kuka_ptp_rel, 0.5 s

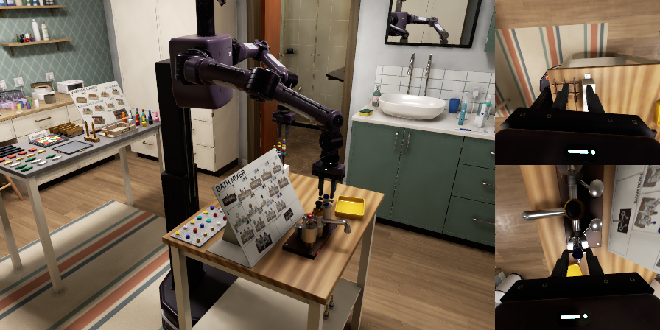R joints 87 22 -121 62 -59 11 60, 580 -194 155, 0 0 -100, -96 27 0, 33. L joints 78 79 -106 124 -67 -17 18, 323 318 192, 0 0 -100, 92 -40 0, 32. Torso joints 923. Base. Camera 626 -1479 814, -24 89 -40, 97 26 -1

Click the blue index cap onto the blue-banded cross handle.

R: PTP_REL {A1 2.21, A2 0.92, A3 1.27, A4 3.10, A5 -2.22, A6 -0.45, A7 1.23}
L: PTP_REL {A1 0.01, A2 0.05, A3 0.00, A4 0.06, A5 0.00, A6 -0.02, A7 0.00}
